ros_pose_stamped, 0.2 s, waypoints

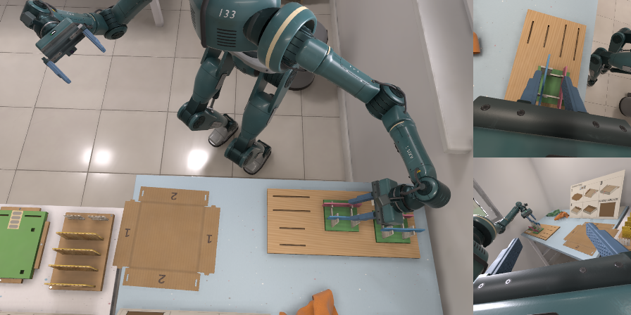R 457 -144 1114, 7 99 -7, 98 -8 -17, 110. L 247 625 919, 38 -47 -80, -78 -63 0, 36. Base. Camera 650 540 1874, -30 -25 -92, -65 76 0
right_pose: {position: {x: 0.4566, y: -0.1442, z: 1.1136}, orientation: {x: -0.576, y: -0.451, z: -0.459, w: 0.505}}
right_gripper: {position: 0.1100}
left_pose: {position: {x: 0.2469, y: 0.6248, z: 0.9187}, orientation: {x: 0.855, y: -0.409, z: 0.289, w: 0.137}}
left_gripper: {position: 0.0357}
base: {forward: 0.0000, left: 0.0000, turn_left: 0.000}

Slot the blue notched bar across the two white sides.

right_pose: {position: {x: 0.4564, y: -0.1442, z: 1.1136}, orientation: {x: -0.576, y: -0.451, z: -0.459, w: 0.505}}
left_pose: {position: {x: 0.2221, y: 0.6119, z: 0.9457}, orientation: {x: 0.853, y: -0.412, z: 0.286, w: 0.142}}
